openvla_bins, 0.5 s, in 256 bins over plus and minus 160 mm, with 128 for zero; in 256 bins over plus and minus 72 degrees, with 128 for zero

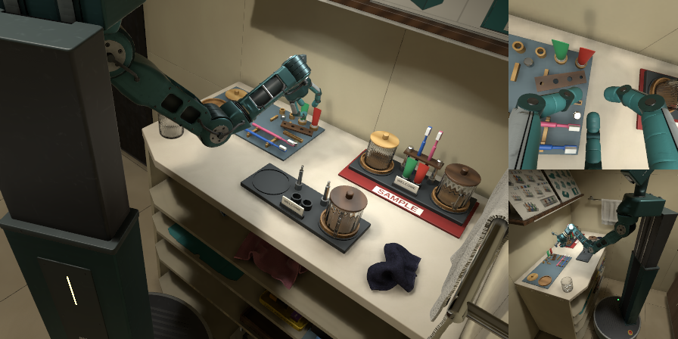R 164 -200 1330, 41 43 80, 56 57 -60, 32, tips 0 -25 152, 21 12 153, -21 12 152. Base. Camera 821, 8 -77 -63

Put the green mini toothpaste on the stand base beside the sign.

133 109 158 132 140 186 56 128 128 128 128 128 128 128 128 128 128 128 128
